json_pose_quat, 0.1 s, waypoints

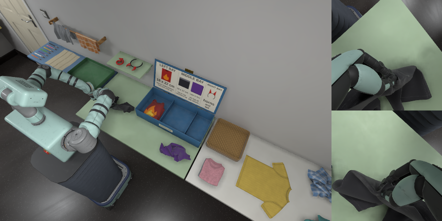R 467 40 160, 75 -16 -64, -64 4 -77, 0, tips 9 41 100, 19 45 104, 4 51 105. L 467 230 160, 76 16 -63, 63 4 77, 0, tips 13 -40 102, 19 -46 106, 3 -43 105. Base. Camera -83 -767 1385, 48 28 -83, 51 -86 1
{"right": {"position": [0.467, 0.040, 0.160], "rotation": [0.254, -0.602, 0.676, -0.342], "gripper": 0.000, "thumb": [0.009, 0.041, 0.100], "index": [0.019, 0.045, 0.104], "middle": [0.004, 0.051, 0.105]}, "left": {"position": [0.467, 0.230, 0.160], "rotation": [0.256, 0.600, 0.675, 0.344], "gripper": 0.000, "thumb": [0.013, -0.040, 0.102], "index": [0.019, -0.046, 0.106], "middle": [0.003, -0.043, 0.105]}, "base": [0.000, 0.000, 0.000]}

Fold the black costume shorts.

{"right": {"position": [0.439, 0.040, 0.134], "rotation": [0.261, -0.599, 0.673, -0.348], "thumb": [0.016, 0.060, 0.090], "index": [0.016, 0.029, 0.096], "middle": [0.004, 0.041, 0.100]}, "left": {"position": [0.440, 0.229, 0.133], "rotation": [0.262, 0.597, 0.672, 0.350], "thumb": [0.017, -0.063, 0.089], "index": [0.016, -0.023, 0.094], "middle": [0.004, -0.034, 0.099]}, "base": [0.000, 0.000, 0.001]}
